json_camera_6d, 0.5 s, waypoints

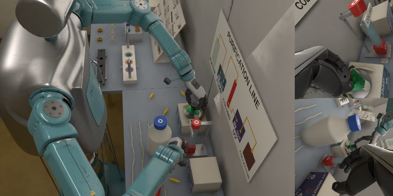R 132 219 1077, 46 57 68, 0 -77 64, 36, tips 15 21 125, 21 72 126, 4 71 125. L 205 29 1281, -1 64 77, -81 -46 37, 23, tips 15 -28 124, 21 -66 125, 4 -66 125. Base. Camera 1146, 1 -64 -77
{"right": {"position": [0.132, 0.219, 1.077], "rotation": [-0.887, 0.292, 0.358, 0.005, -0.769, 0.639], "gripper": 0.036, "thumb": [0.015, 0.021, 0.125], "index": [0.021, 0.072, 0.126], "middle": [0.004, 0.071, 0.125]}, "left": {"position": [0.205, 0.029, 1.281], "rotation": [-0.590, 0.621, -0.517, -0.808, -0.457, 0.372], "gripper": 0.023, "thumb": [0.015, -0.028, 0.124], "index": [0.021, -0.066, 0.125], "middle": [0.004, -0.066, 0.125]}, "base": [0.000, 0.000, 0.000]}

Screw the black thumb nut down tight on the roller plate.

{"right": {"position": [0.132, 0.219, 1.077], "rotation": [-0.887, 0.292, 0.359, 0.005, -0.769, 0.639], "gripper": 0.036, "thumb": [0.015, 0.021, 0.125], "index": [0.021, 0.072, 0.126], "middle": [0.004, 0.072, 0.125]}, "left": {"position": [0.205, 0.029, 1.282], "rotation": [-0.949, 0.241, -0.204, -0.316, -0.733, 0.602], "gripper": 0.008, "thumb": [0.016, -0.040, 0.120], "index": [0.021, -0.056, 0.122], "middle": [0.004, -0.060, 0.123]}, "base": [0.000, 0.000, 0.000]}
